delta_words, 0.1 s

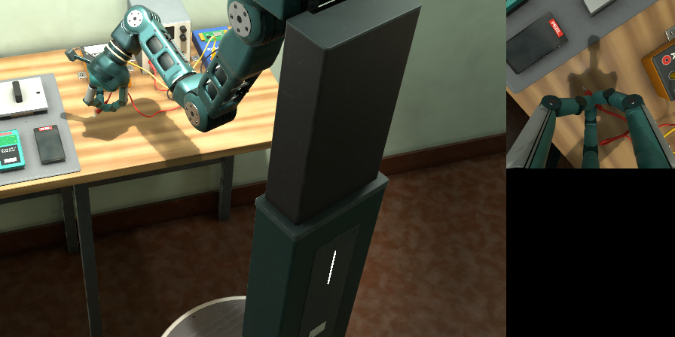R -263 1244 1456, -22 97 10, 67 8 74, 0, tips 0 -1 144, 10 6 148, -10 6 148. Base. Camera 1311, 5 70 71, 100 -8 0

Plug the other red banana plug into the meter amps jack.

R left 12 up 14 away 54 tipaway 10 ccw 7 tipright 9 open 12t500508494i474485479m525485479 B500500500
